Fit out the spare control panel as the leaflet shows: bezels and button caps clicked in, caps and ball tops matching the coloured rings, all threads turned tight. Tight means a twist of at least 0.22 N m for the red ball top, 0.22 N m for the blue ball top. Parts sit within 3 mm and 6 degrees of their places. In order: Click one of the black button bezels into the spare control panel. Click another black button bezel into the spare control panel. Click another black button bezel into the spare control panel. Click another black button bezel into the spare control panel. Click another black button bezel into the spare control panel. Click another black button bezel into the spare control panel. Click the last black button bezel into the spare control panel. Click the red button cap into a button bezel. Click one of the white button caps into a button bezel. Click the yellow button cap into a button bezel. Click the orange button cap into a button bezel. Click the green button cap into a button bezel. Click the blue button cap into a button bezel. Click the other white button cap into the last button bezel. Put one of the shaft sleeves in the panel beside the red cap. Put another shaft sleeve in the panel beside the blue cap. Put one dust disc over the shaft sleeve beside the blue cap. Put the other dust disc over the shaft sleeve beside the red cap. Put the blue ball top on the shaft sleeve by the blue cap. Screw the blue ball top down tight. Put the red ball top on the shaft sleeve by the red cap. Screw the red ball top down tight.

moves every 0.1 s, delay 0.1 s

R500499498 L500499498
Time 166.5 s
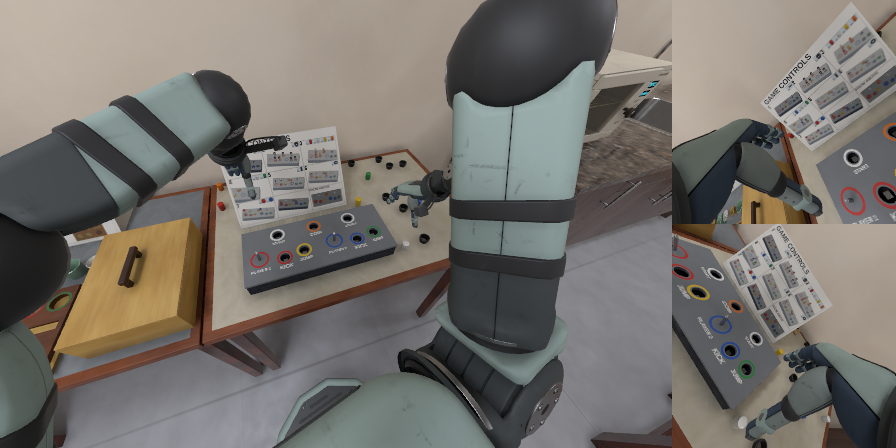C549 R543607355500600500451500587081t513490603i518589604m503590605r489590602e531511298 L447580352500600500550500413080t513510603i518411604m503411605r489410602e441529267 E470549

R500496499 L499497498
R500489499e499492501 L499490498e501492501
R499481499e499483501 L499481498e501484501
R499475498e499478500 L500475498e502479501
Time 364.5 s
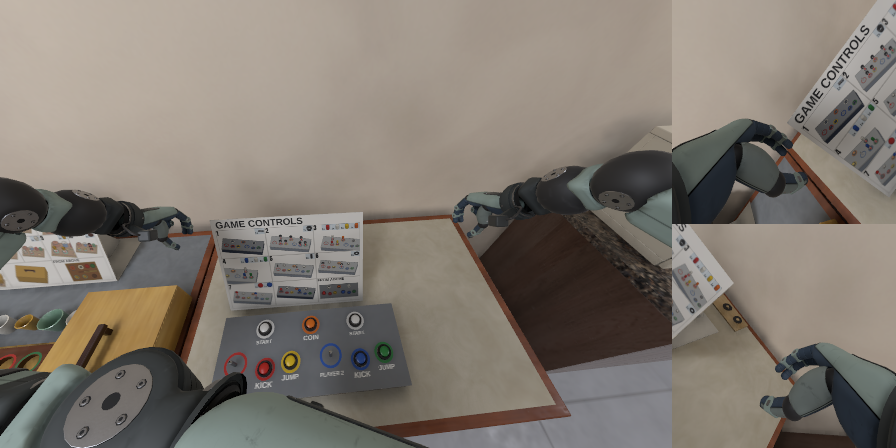C549 R577597335497600498480501598034t513516605i520562605m505562606r492534556e611542250 L407603331503600498491498400034t513484605i520438605m505438606r492466555e375564251 E516549

R512499499502499497500 L501491500502502503500e500498503
L500496500
hold
R499499498 L500500499
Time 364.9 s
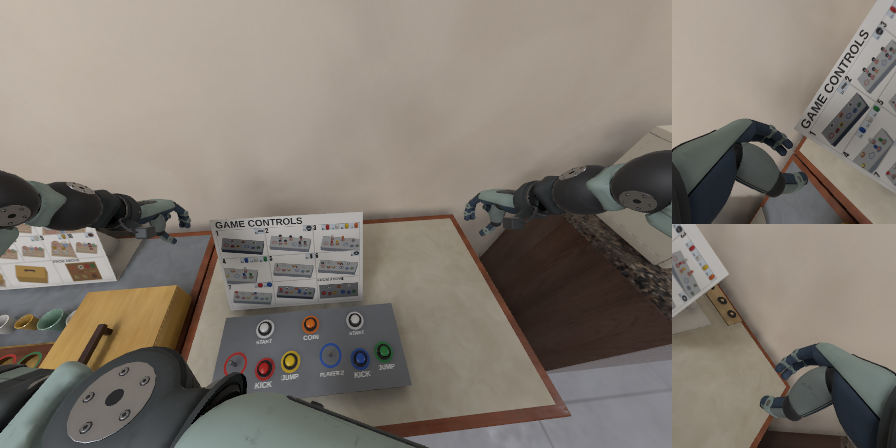C549 R580596335499600499479500598034t513516605i520562605m505562606r492534556e612542249 L407600332501600500489500401034t513484605i520438605m505438606r492466555e376563252 E516549

R500499498
hold
B500500502
B500500508
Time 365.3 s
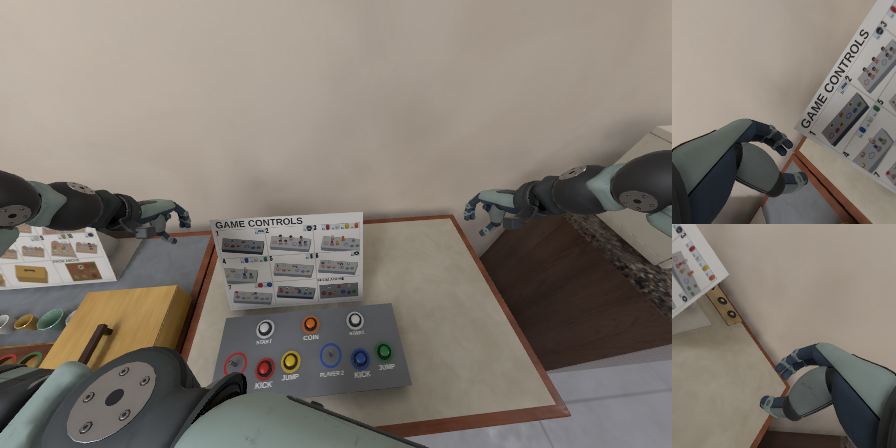C549 R580596335499600499479500598034t513516605i520562605m505562606r492534556e612542249 L407601332501600500490500401034t513484605i520438605m505438606r492466555e376563252 E516549

B500500517
B501500527
B501500536
B501500544
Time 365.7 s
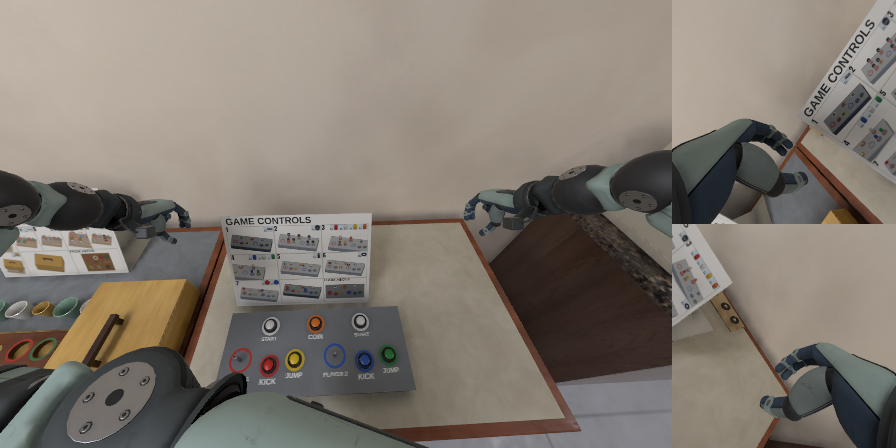C549 R580596335499600499479500598034t513516605i520562605m505562606r492534556e612542249 L407601332501600500490500401034t513484605i520438605m505438606r492466555e375563252 E516549

B501500552
B501499560
B501499566
B501500570
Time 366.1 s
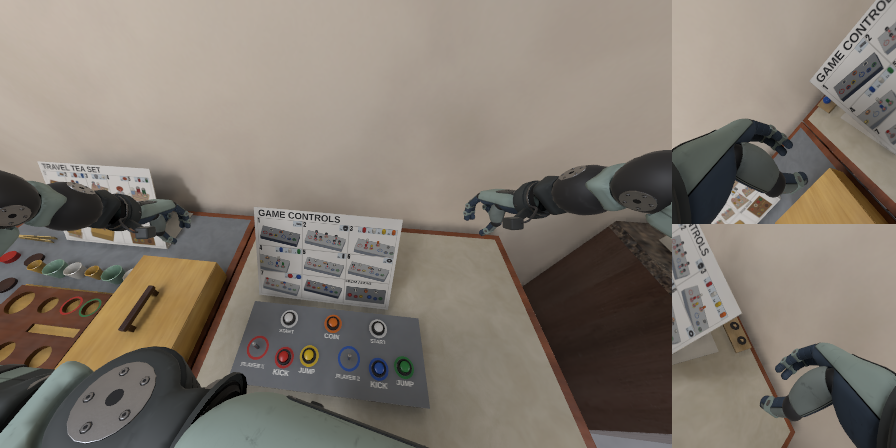C549 R580596335499600499479500598034t513516605i520562605m505562606r492534556e612542249 L407601332501600500490500401034t513484605i520438605m505438606r492466555e376563251 E516549

B502500576
B502500579
B502500582
B501500583
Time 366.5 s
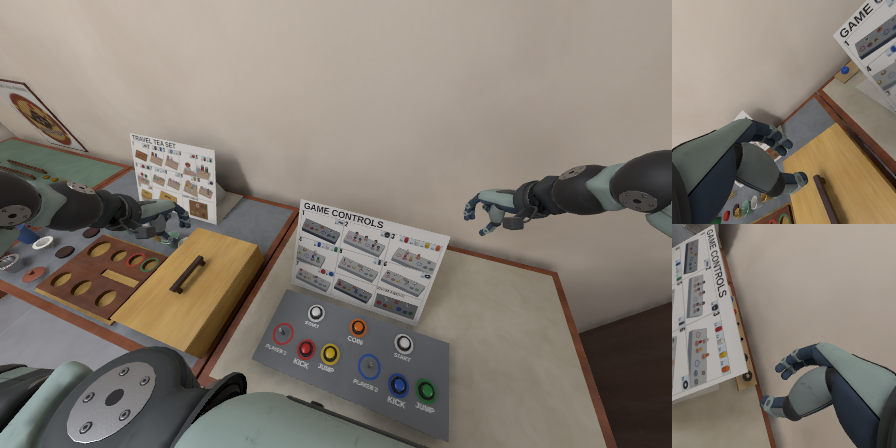C549 R580596335499600499479501598034t513516605i520562605m505562606r492534556e612542249 L407601332501600500490500401034t513484605i520438605m505438606r492466555e375563251 E516549

B501500584
R500499497501500500500 B502500583
B502499582
B501499578
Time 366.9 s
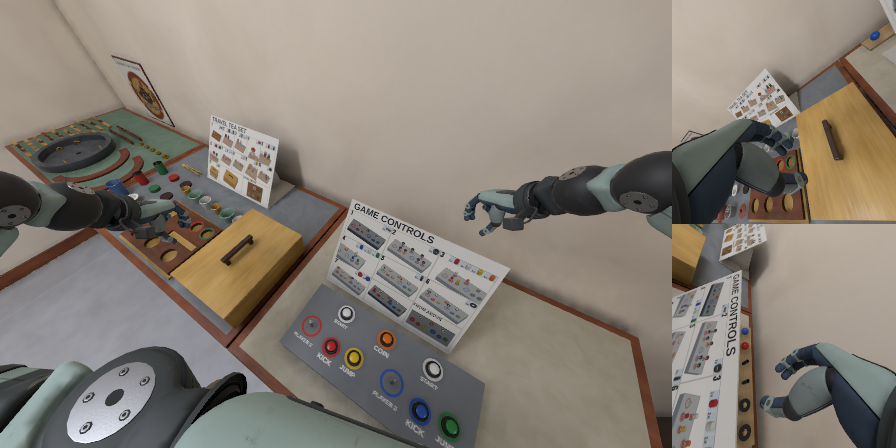C549 R580596335499600500479500598034t513516605i520562605m505562606r492534556e613542245 L407601332501600500490500401034t513484605i520438605m505438606r492466555e377563255 E516549

B501500575
B502500570
R500499499 B502500564
B501500558
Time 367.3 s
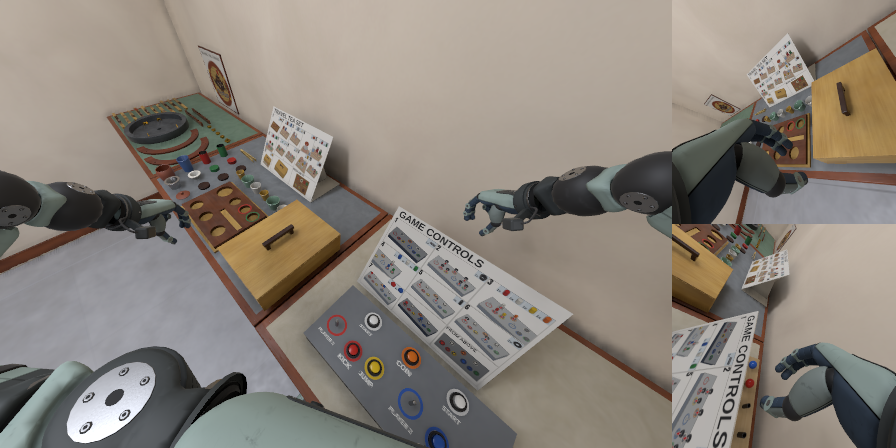C549 R580596335499600500479500598034t513516605i520562605m505562606r492534556e612542249 L408601332501600500490500401034t513484605i520438605m505438606r492466555e376563251 E516549

B501500551
B501500542
B500500534
B500500525
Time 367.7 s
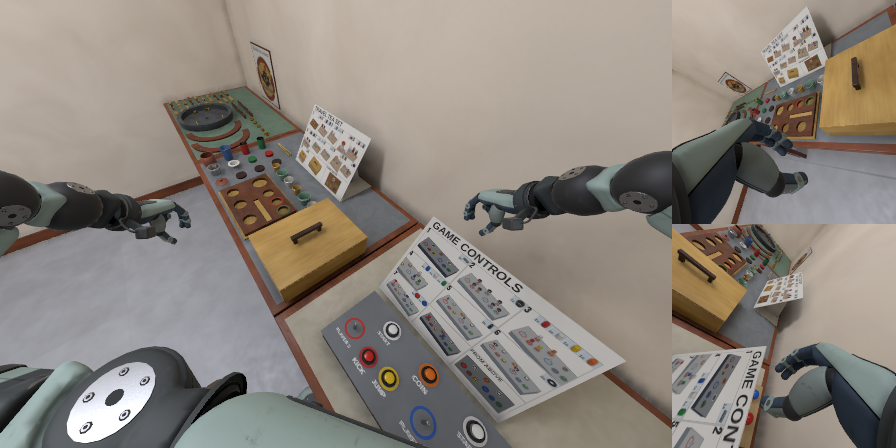C549 R580596335499600500479500598034t513516605i520562605m505562606r492534556e613542247 L407601332501600500490500401034t513484605i520438605m505438606r492466555e376563253 E516549

B500500516
hold
hold
hold
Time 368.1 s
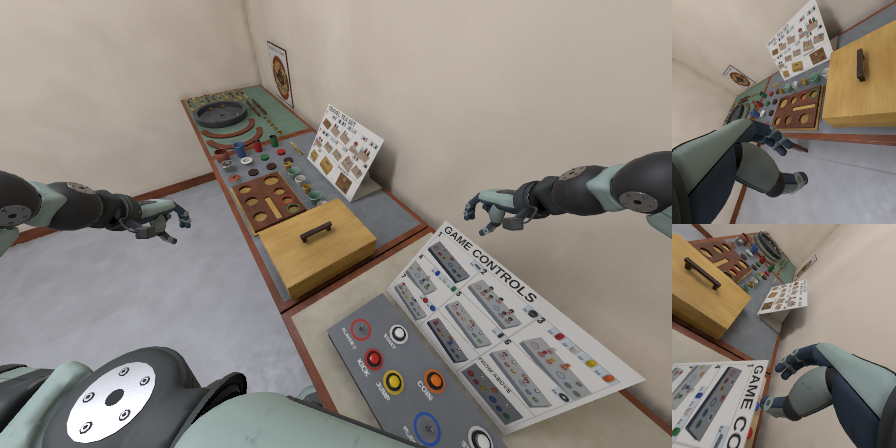C549 R580596335499600500479500598034t513516605i520562605m505562606r492534556e612542249 L408601332501600500489500401034t513484605i520438605m505438606r492466555e376563252 E516549

B500500500 E492500
E470500
E438500
E404500
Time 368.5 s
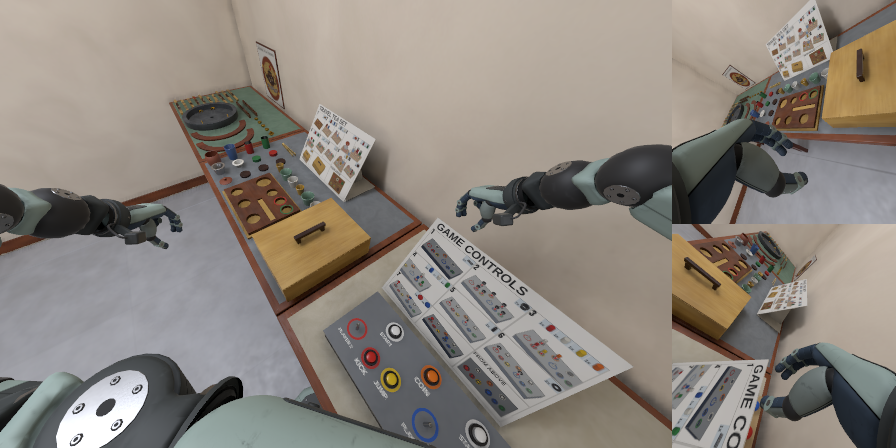C549 R573596340499600500473500596034t513516605i520562605m505562606r492534556e611542256 L401601326501600500496500400034t513484605i520438605m505438606r492466555e375563244 E512549

E377500
E361500
E359500
E373500
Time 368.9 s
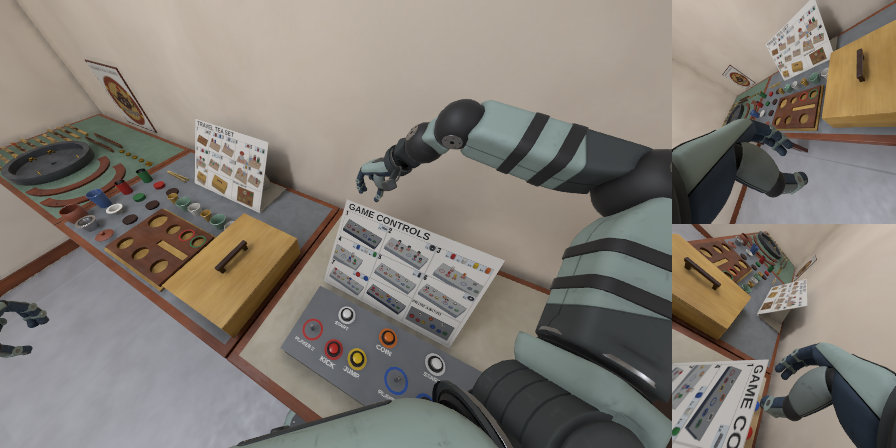C549 R501596363499600500424500565034t513516605i520562605m505562606r492534556e579542313 L365601257501600500552500414034t513484605i520438605m505438606r492466555e388563173 E479549

E399500
E435500
hold
hold
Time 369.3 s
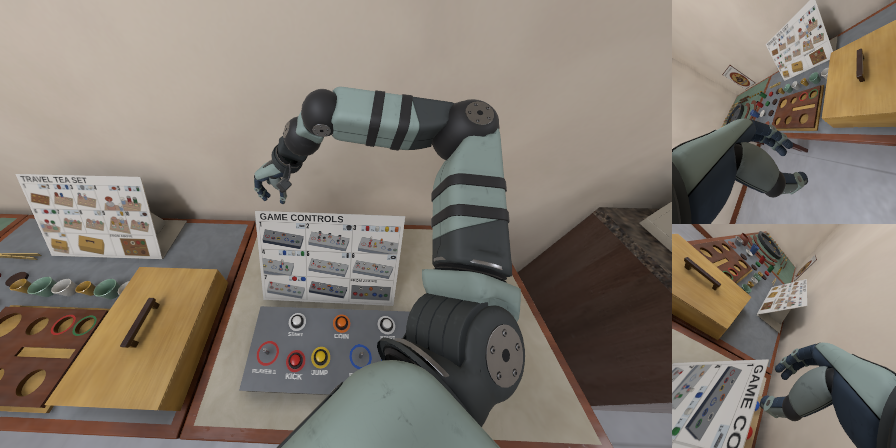C549 R456596356500600499407500535034t513516605i520562605m505562606r492534556e546542336 L365601209501600500578500437034t513484605i520438605m505438606r492466555e415563139 E459549

hold
hold
hold
hold
R505501510t500501500i500499500m500498500
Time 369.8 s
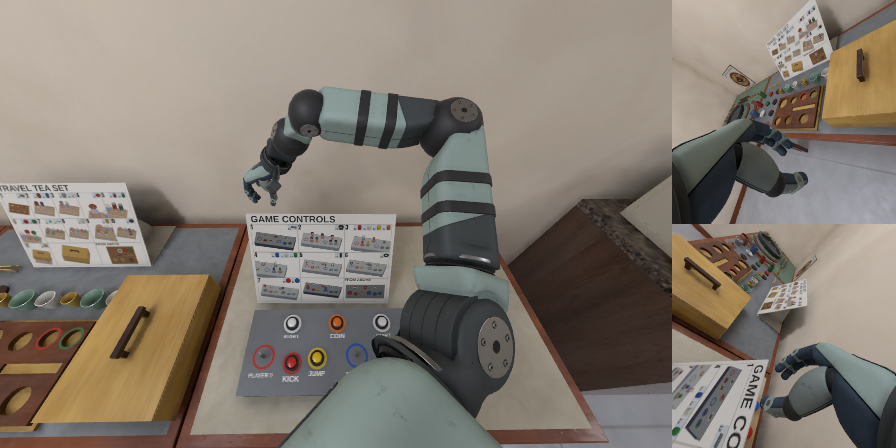C549 R454596355500600499406500534034t513516605i520562605m505562606r492534556e544542337 L365601207501600501579500438034t513484605i520438605m505438606r492466555e416563138 E458549

R509504522m500499500
R514513534t501512498i499494499m500494498r500500499
R518522541t500502500i500499500m500498500r500499500
R520529543t500504500i500498500m500498500r500499500
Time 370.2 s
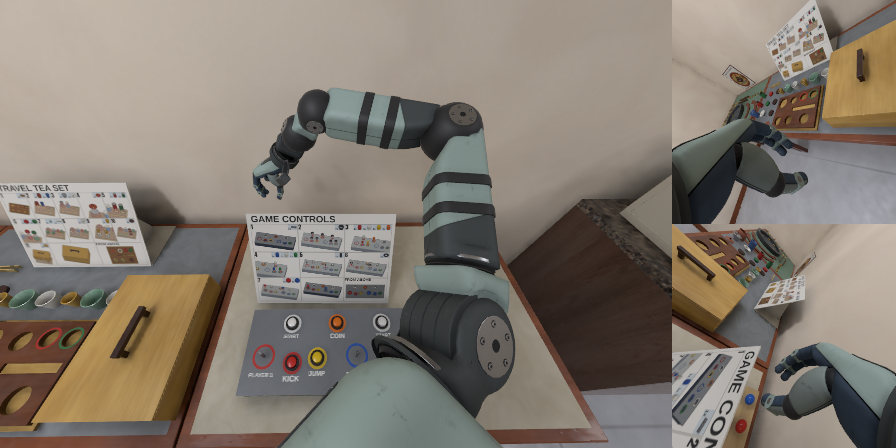C549 R458600366500600500406500534025t513521604i519559605m505559605r492534555e546544338 L365601207501600501579500438034t513484605i520438605m505438606r492466555e416563138 E458549

R519531540t501514496i500492498m500492498r500500498
R520534537t499499500i500499500m499500500r500501500
R521537533m500502501
R521540529500499500500t499491502r500500501
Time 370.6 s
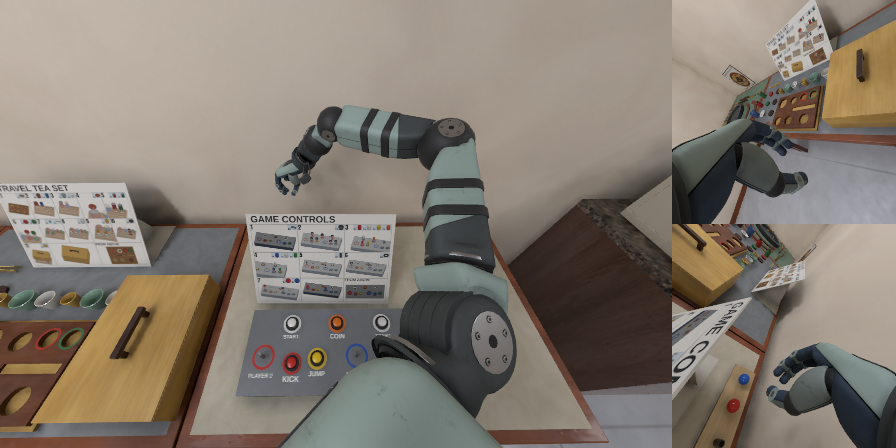C549 R467616384500600499406500534020t513524604i520557605m505557605r492534555e547553340 L365601207501600500579500438034t513484605i520438605m505438606r492466555e416563138 E458549

R521542526
R521544521
R521546515e504526504
R520548509
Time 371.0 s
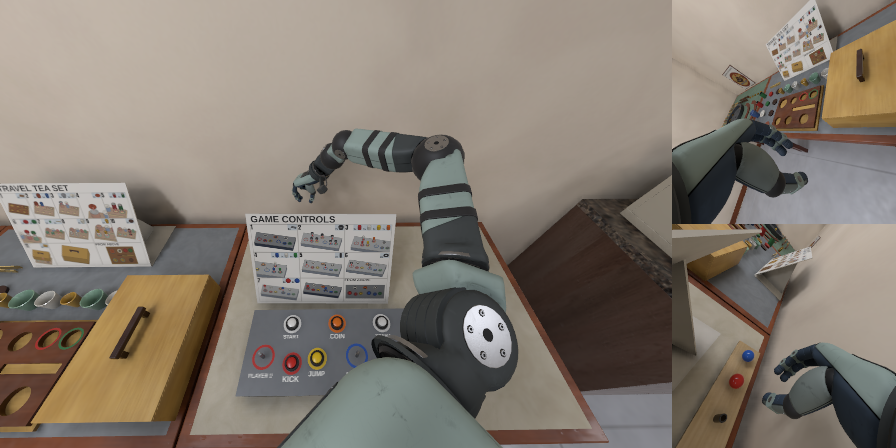C549 R476635393501600499406501533026t512520605i520558605m505559606r492534555e547563342 L365601207501600500579500438034t513484605i520438605m505438606r492466555e416563137 E458549

R519550504
R515549499
R512546497
R507537497
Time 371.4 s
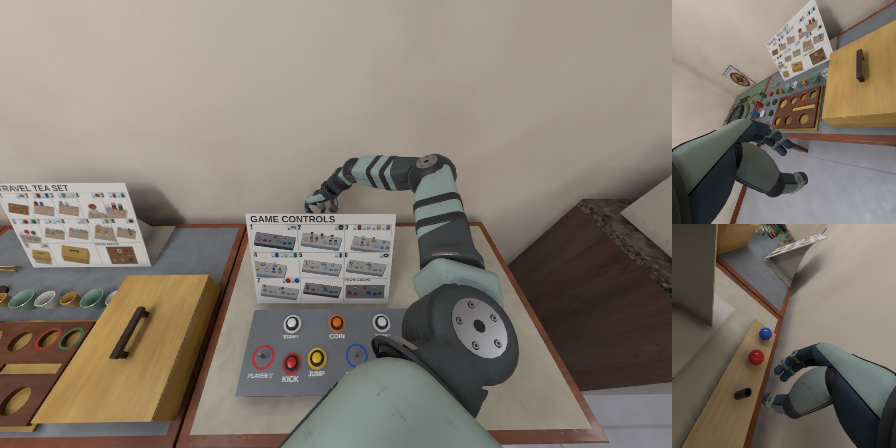C549 R482654394501600499406501533026t512520605i520558605m505559606r492534555e548570343 L365600207501600500579500438034t513484605i520438605m505438606r492466555e416563137 E458549

R504527497
R502514498
R501504499
hold
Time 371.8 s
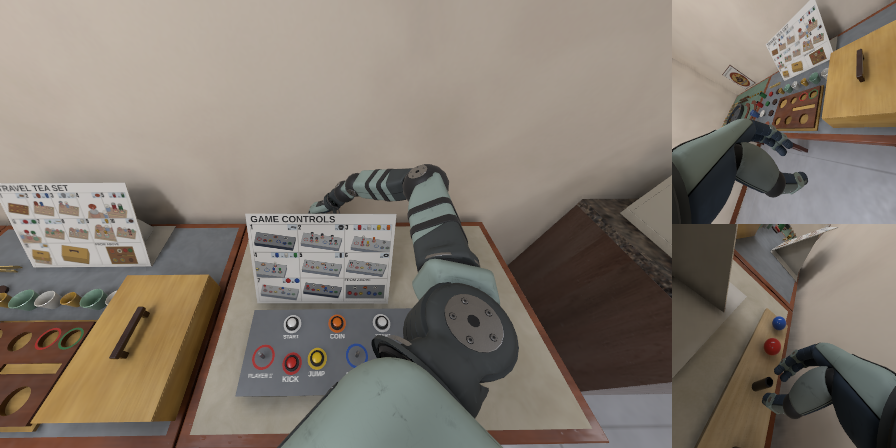C549 R483663393501600500406501533026t512520605i520558605m505559606r492534555e547576343 L365600207501600500579500438034t513484605i520438605m505438606r492466555e416563137 E458549

hold
hold
hold
R500499499
hold
R500499499
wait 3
R498506499t500505500i500497500m500496500
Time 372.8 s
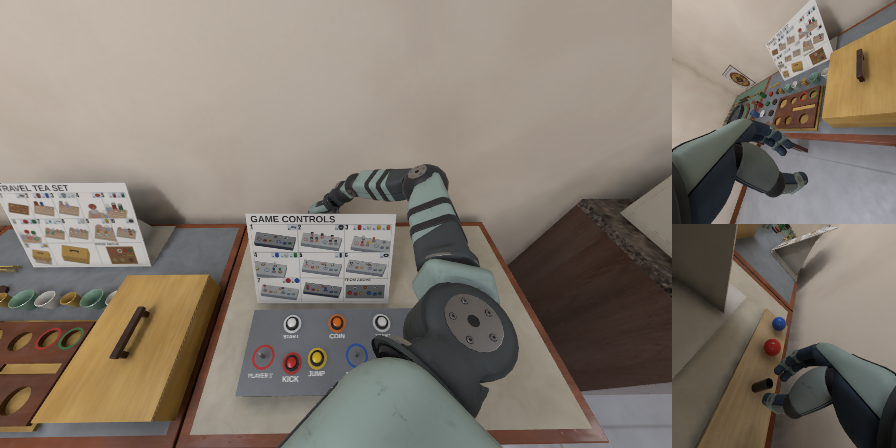C549 R483663393501600500406501533026t512520605i520558605m505559606r492534555e546576343 L365600207501600500579500438034t513484605i520438605m505438606r492466555e416563138 E458549

R496512498t500506500i500496500m500494500
R497513498t500506500i500496500m500494500
R500509500t500505500i500496500m500494499
R501505500t500504500i500496500m500494499
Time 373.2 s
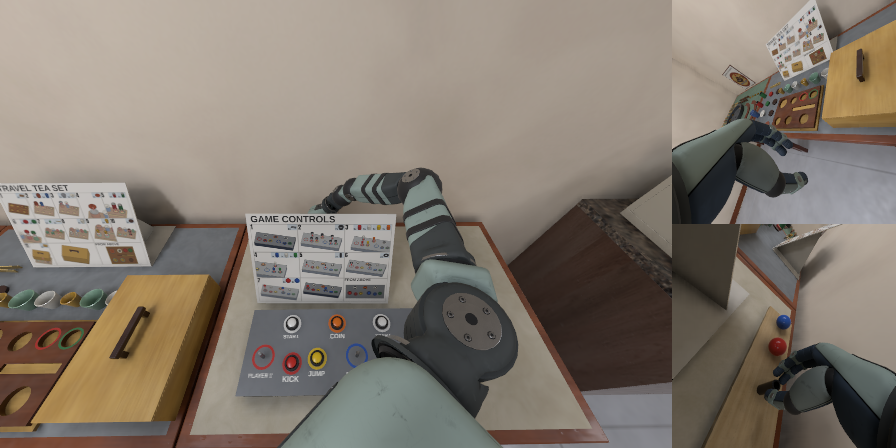C549 R482668393501600500406501533015t513526605i520554605m505553606r492534555e544579344 L365601207501600500579500438034t513484605i520438605m505438606r492466555e416563137 E458549

Rt500505500i500496500m500494500
R501500499t500503500i500495500m500497500
Rt500500499i500495500m500501500
Rt500502499i500498500m500499499
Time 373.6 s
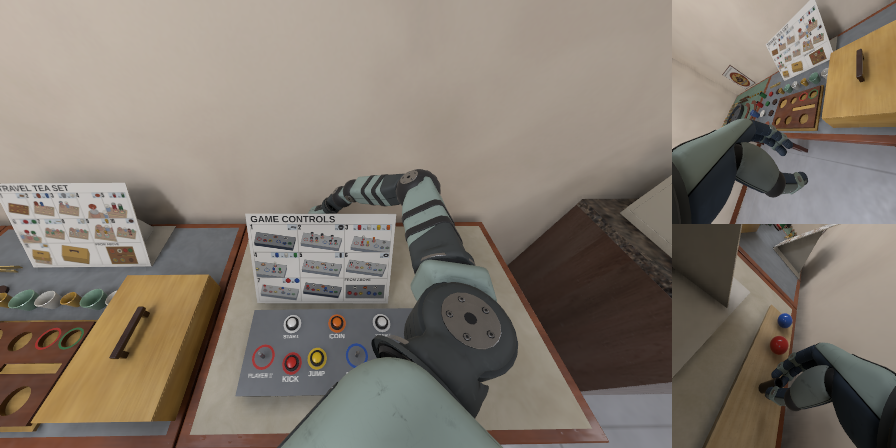C549 R482669393501600500406501533009t513528605i520550606m506549606r492534555e544580344 L365600207501600500579500438034t513484605i520438605m505438606r492466555e416563138 E458549

Rt501509497i500498499m500495498
Rt501514496i499497498m499493497r500500497
Rt501512497m499494498
R501498499t501512496i499495498m499494498
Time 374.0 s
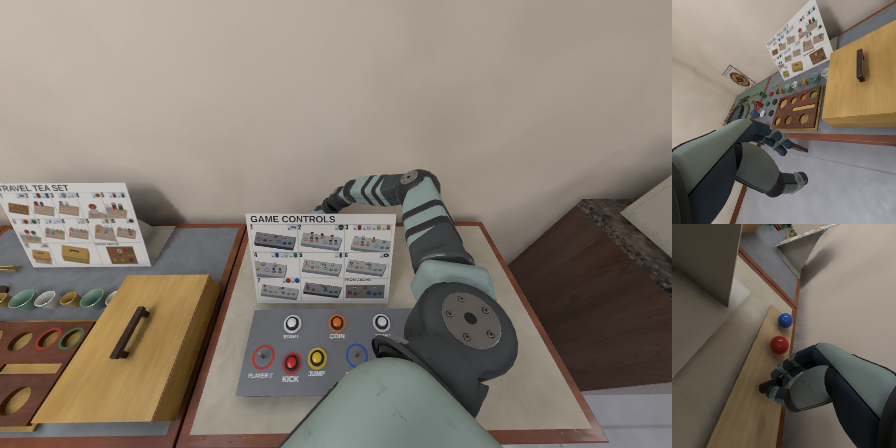C549 R482669393501600500406501533007t513530604i520550605m505548605r492534553e544580344 L365600207501600500579500438034t513484605i520438605m505438606r492466555e416563138 E458549

R501492499i499494498r500500498
R500483500500499500500t501512496r500500498
R500468499500497500500m500494497r500500498
R500456498500496500500r500500498e512479500
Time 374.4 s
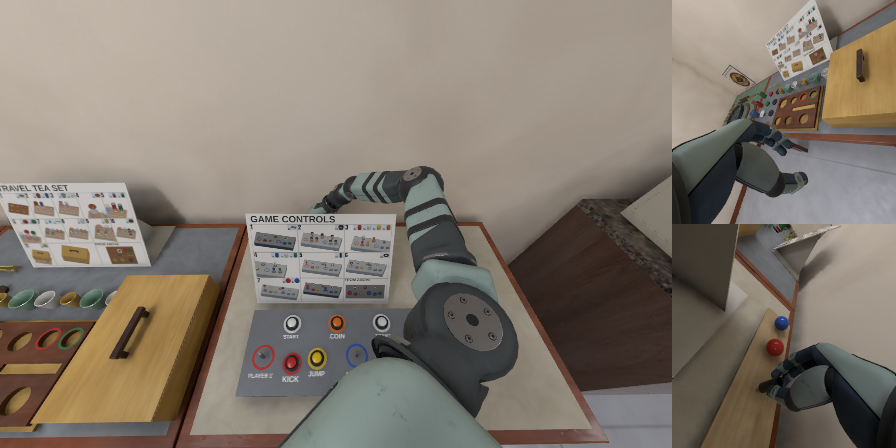C549 R482664393501600500405501532006t513530604i520550605m505548605r492534551e545578343 L365600207501600500579500438034t513484605i520438605m505438606r492466555e416563137 E458549

R500447497500494501500t501513496i498493498m500493497r500500498
R500445495500492500500r500500498
R499445493500492500500t501514495i498492497r500501498
R498445491500492500500t501515495i499491497
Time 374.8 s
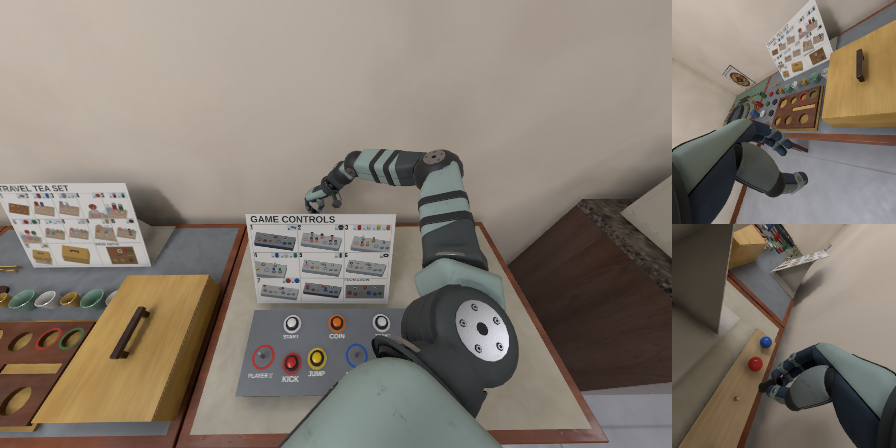C549 R481643392500600500403500523006t513530604i519550605m505547605r492534549e550567343 L365601207501600500579500438034t513484605i520438605m505438606r492466555e416563137 E458549

R497445488499492500500
R496446484499492500500r500501499
R495449479500492499500e503479494
R493451474500492499500
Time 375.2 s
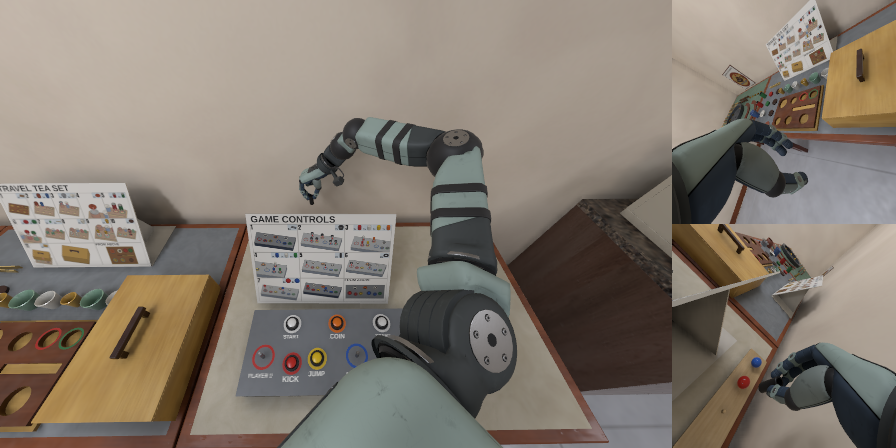C549 R479617385500600500401500510006t513531604i520550605m505547605r492535547e553554339 L365601207501600500579500438034t513484605i520438605m505438606r492466555e416563137 E458549

R492456467500492500500
R490461461500492500500
R489470456500492500500
R488478451499492500500
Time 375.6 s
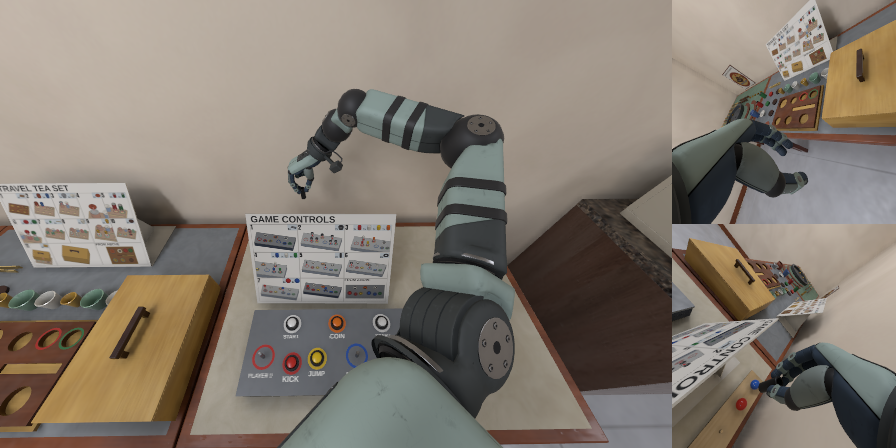C549 R475602372500600500400500500006t513531604i520550605m505547605r492536547e555549337 L365601207501600500579500438034t513484605i520438605m505438606r492466555e416563138 E458549

R488489448499492500500
R487498446499492500500
R487506446500492500500
R488511448500492500500e496503502
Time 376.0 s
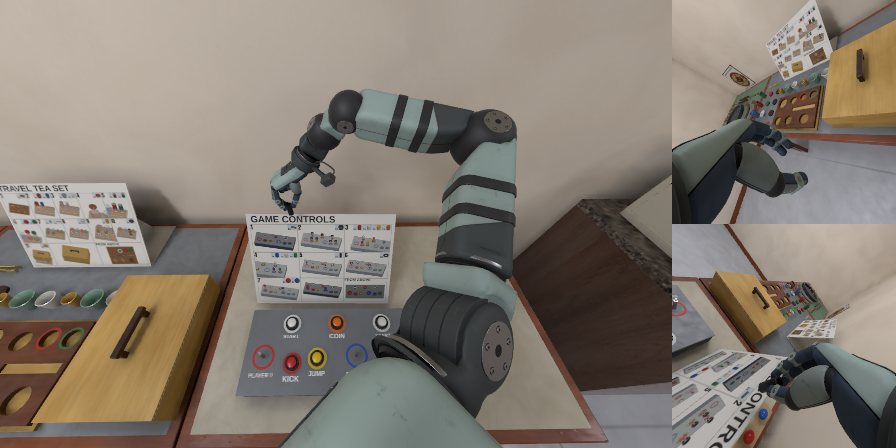C549 R469599350500600499401500488006t513531604i520550605m505547605r492536547e558546335 L365601207501600500579500438034t513484605i520438605m505438606r492466555e416563138 E458549

R488515449499492500500e493504504
R488519449499492500500e489503505
R489522450500492501500
R489524451500492501500
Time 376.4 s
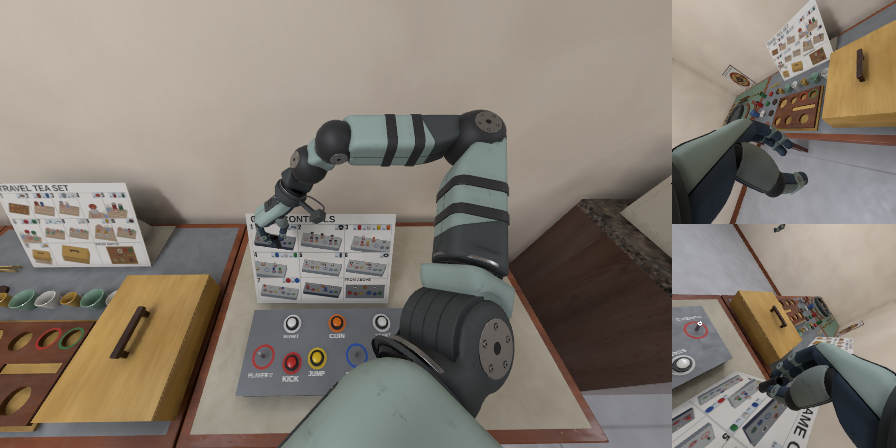C549 R463606328500600499403500477006t513531604i520550605m505547605r492536547e555547336 L365601207501600500579500438034t513484605i520438605m505438606r492466555e416563138 E458549

R489526453499492500500
R490529454499492500500
R490531455500492501500
R491532456500492501500
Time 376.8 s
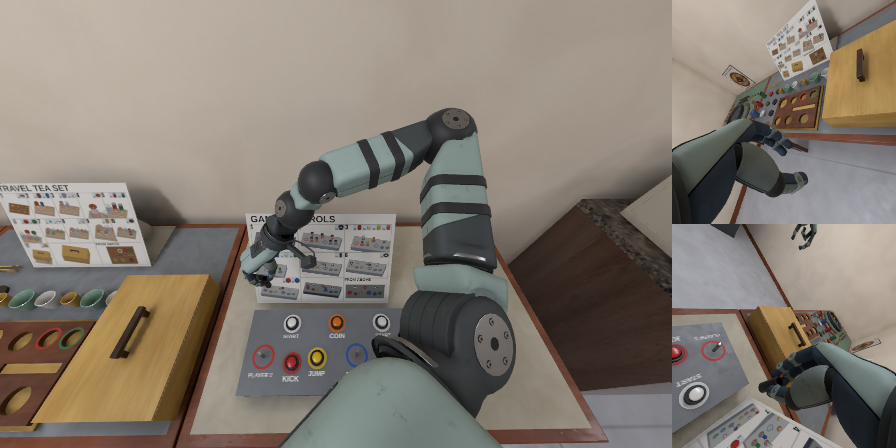C549 R457619306500600499407500464006t513531604i520550605m505547605r492536547e541547339 L365601207501600500579500438034t513484605i520438605m505438606r492466555e416563138 E458549

R491533457500492500500
R491534458500492500500i498491496e456517504
R492535461500493501500
R493534465499493501500
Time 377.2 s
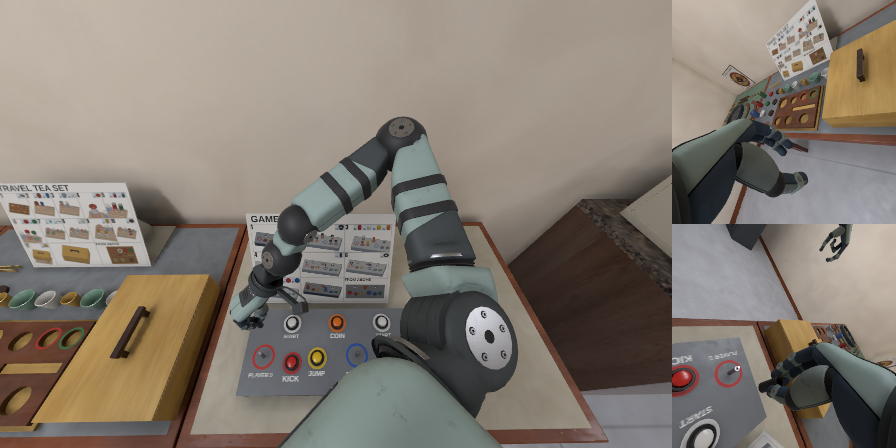C549 R453634289500600499411500454006t512530605i520549605m505547605r492536547e523554341 L365601207501600500579500438034t513484605i520438605m505438606r492466555e416563138 E458549

R496530475500494500500
R498523485500496500500
R500512493
hold
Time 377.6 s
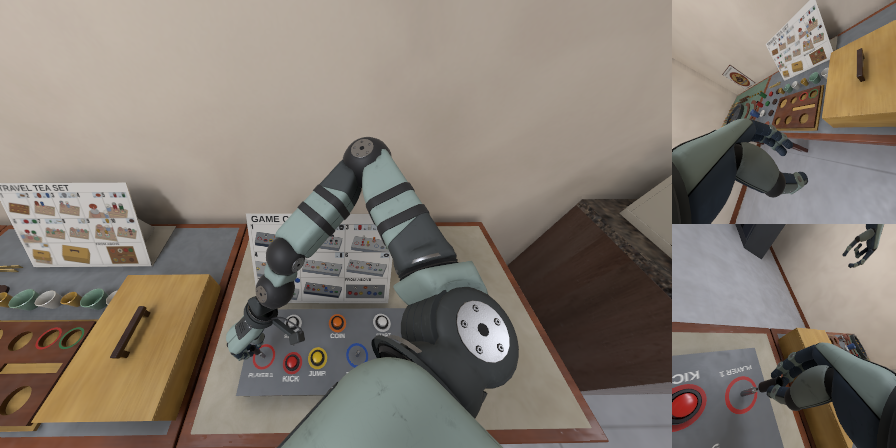C549 R452644281501600499414500449006t512530605i520549605m505547605r492536547e513560340 L365601207501600501579500438034t513484605i520438605m505438606r492466555e417563138 E458549

R502500500
hold
hold
hold
hold
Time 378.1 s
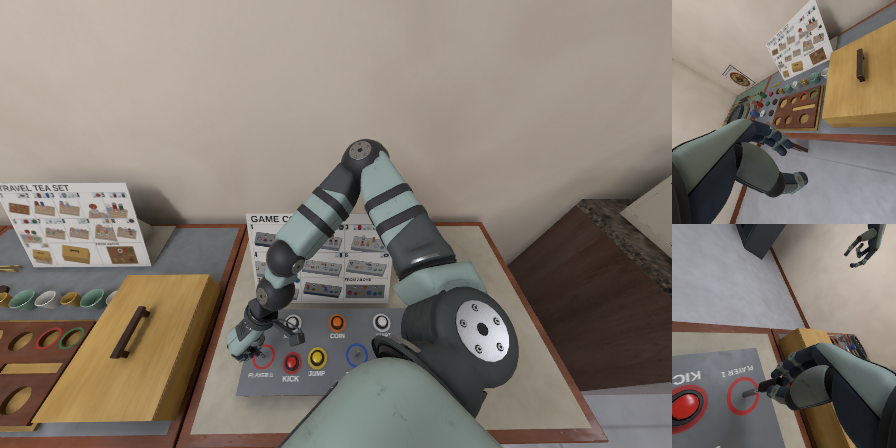C549 R452644281501600499414500449006t512530605i520549605m505547605r492536547e513560340 L365601207501600501579500438034t513484605i520438605m505438606r492466555e416563138 E458549

R502499501
hold
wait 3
R502500500
R503501501
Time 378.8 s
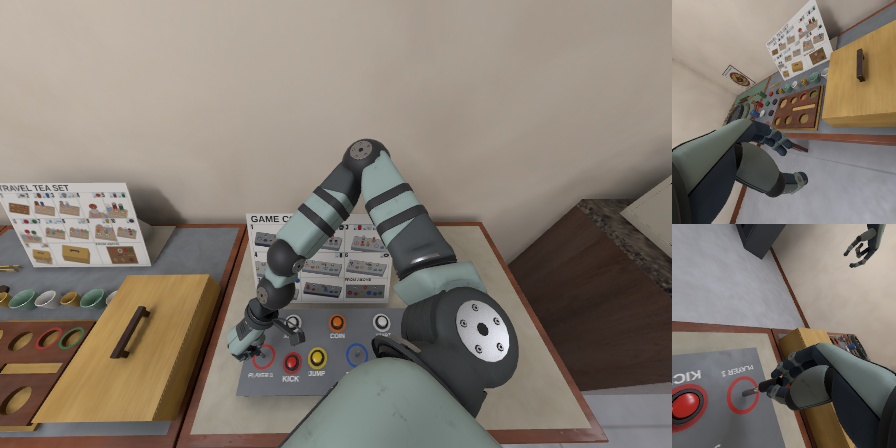C549 R452644281501600499414500449006t512530605i520549605m505547605r492536547e514560340 L365601207501600501579500438034t513484605i520438605m505438606r492466555e416563138 E458549

R503503501500502500500
R502505501500504500500
R501505500500505501500
R501505500500506501500
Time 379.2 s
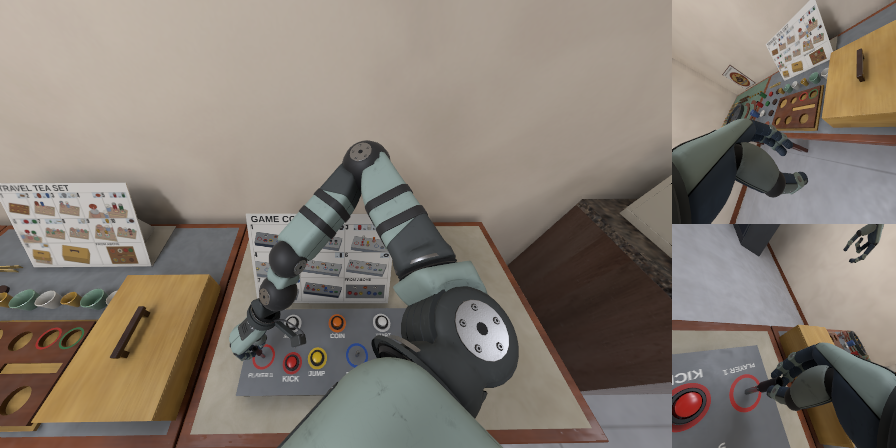C549 R452646282500600499412500453006t512530605i520549605m505547605r492536547e514562340 L365601207501600501579500438034t513484605i520438605m505438606r492466555e416563138 E458549

R502504499500511500500
R502503499500517500500
R502503500500519500500e490503497
R502504500500519500500
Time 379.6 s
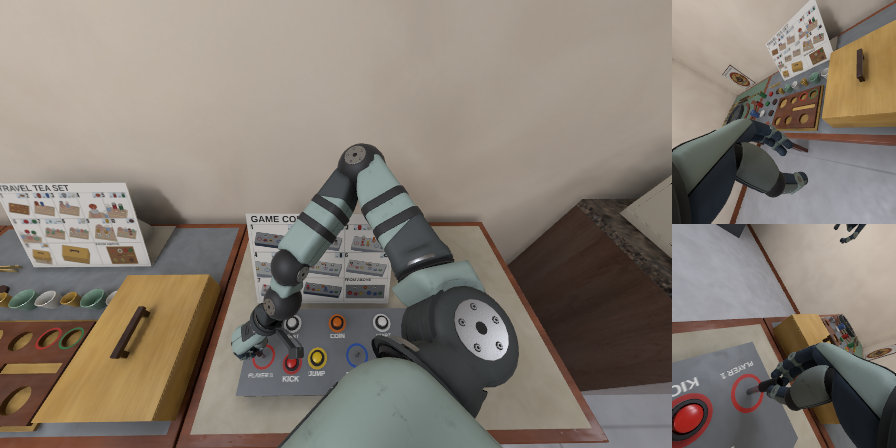C549 R452647282500600499404500473006t512530605i520549605m505547605r492536547e511563339 L365601207501600501579500438034t513484605i520438605m505438606r492466555e416563138 E458549

R502504500500519500500
R502503500501517500500
R501504500501513500500
R501505500500509500500
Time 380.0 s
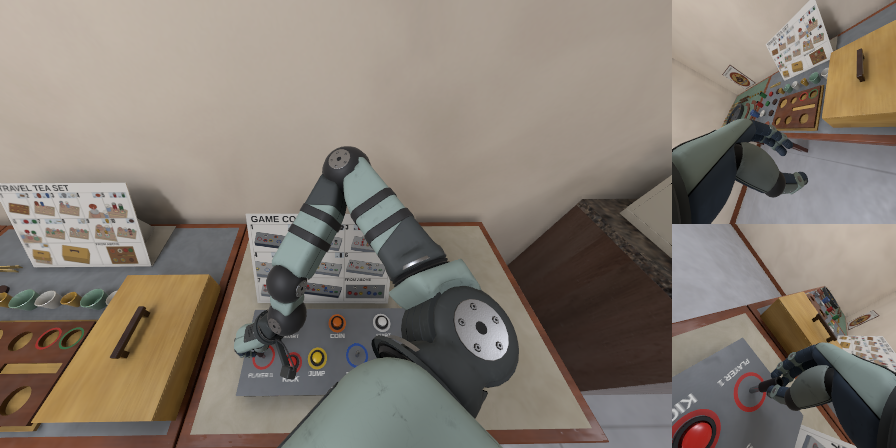C549 R452649282500600500400500496006t512530605i520549605m505547605r492536547e503562336 L365601207501600501579500438034t513484605i520438605m505438606r492466555e416563138 E458549

R502505500500506500500
R502505501
R501505500
R501506500
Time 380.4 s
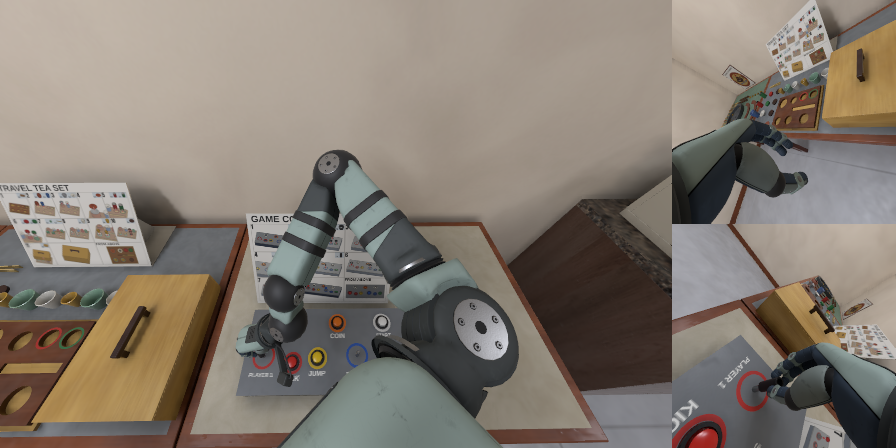C549 R452651282500600499400500502006t512530605i520549605m505547605r492536547e500563335 L365601208501600501579500438034t513484605i520438605m505438606r492466555e416563138 E458549

R501506500t502512496i498493498m500494497r499501500
R501506500t502511496i498494498m500495497
R501505500m500495498
R501505500
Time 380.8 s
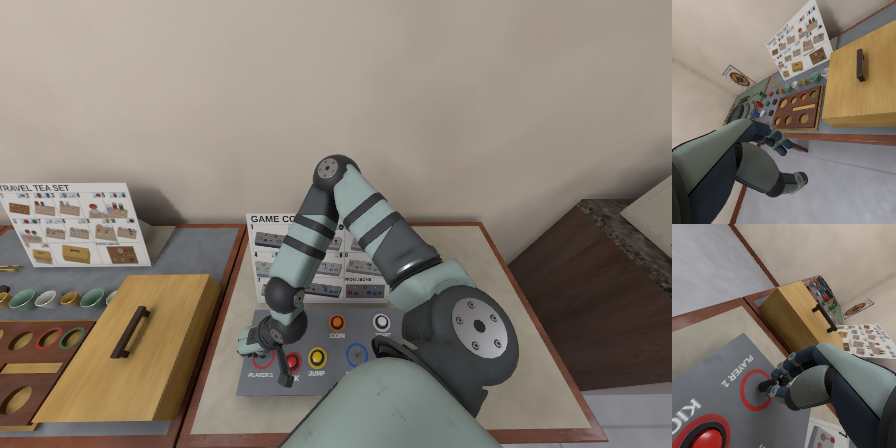C549 R453654282500600500400500501006t513530605i520550605m505547605r491537547e500566335 L365601208501600501579500438034t513484605i520438605m505438606r492466555e416563138 E458549

R501506501m500496498
R501505501
hold
Rt500513496i499493497
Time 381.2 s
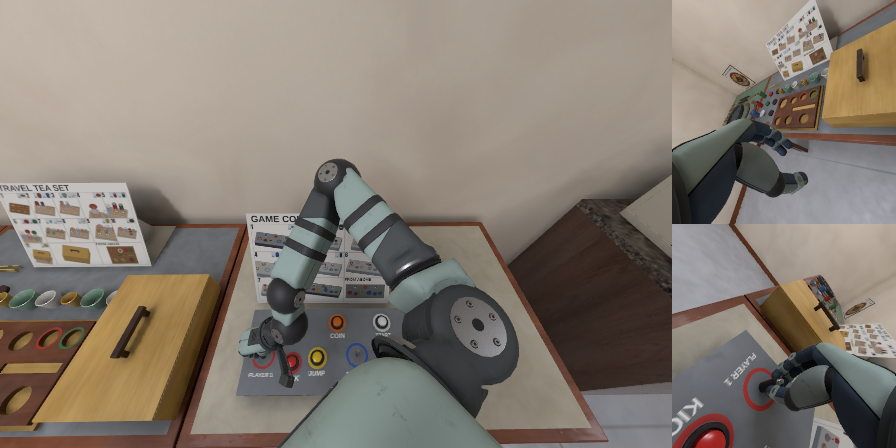C549 R452656282500600500400500501006t514529605i520550605m505547605r491537547e500568336 L365601208501600501579500438034t513484605i520438605m505438606r492466555e416563138 E458549

R501500500t500514495i499492497m500495498
Rt501516494i498491497m500494497
Rt500511496i499494498m500496498
R502500500t500502500i500499500m500499500
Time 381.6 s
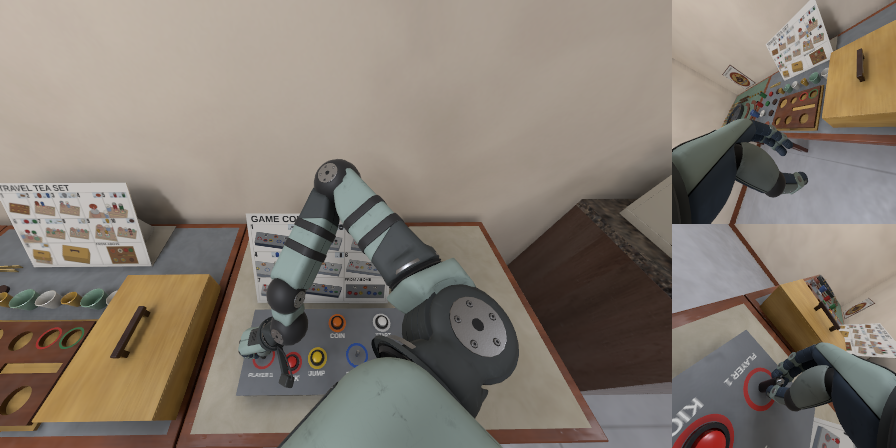C549 R452656282500600500400500501006t513530605i520550605m505547605r491537547e500568335 L365601208501600501579500438034t513484605i520438605m505438606r492466555e416563138 E458549

R502501500t500499500i500501500m500501500
hold
R501498500t500499500i500501500m500501500
R501490500i500501500m500501500e500494500
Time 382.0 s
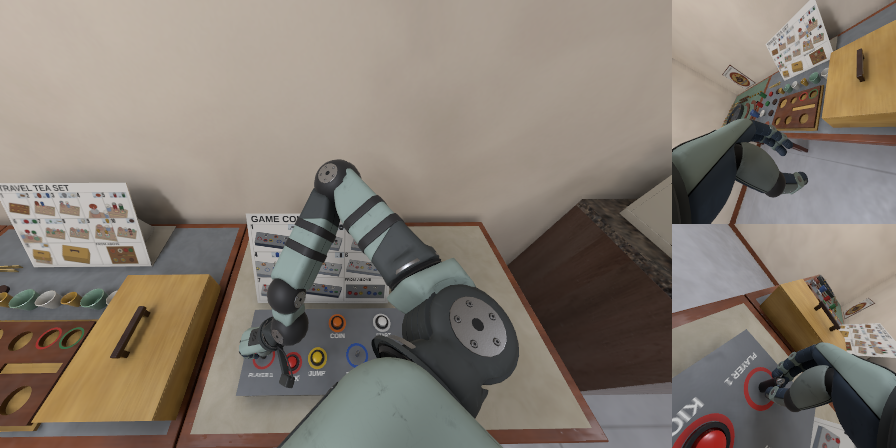C549 R453656282500600500400500501010t513527605i520551605m505548605r491537547e500568335 L365601208501600501579500438034t513484605i520438605m505438606r492466555e416563138 E458549

R502480503t500496500i500504500m500504500
R506468512500501501500t500493500i500508500m500509500r500499503
R510462521500502500500i500508500m500509500r501498505
R513460531500503500500i500505500r501498505
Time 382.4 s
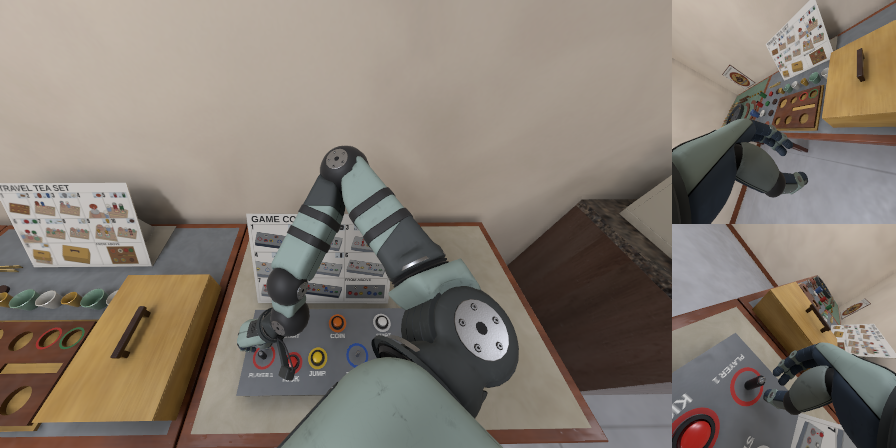C549 R454647285500600500400500502020t513523605i520557605m505554605r491536548e504561336 L365601207501600501579500438034t513484605i520438605m505438606r492466555e417563138 E458549

R516462538500503500500i500501500r500499505
R517464541500503500500i500499500r500499504
R517466542500503500500t499499500e565491504
R517468543500503500500
